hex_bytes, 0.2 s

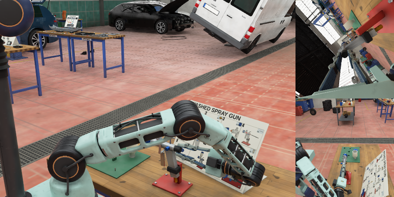R 134 569 1091, -80 0 61, -24 92 -31, 24. Base. Camera 743, 0 31 95, 100 0 0

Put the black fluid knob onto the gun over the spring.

8008008007FC80580CAC9800800800
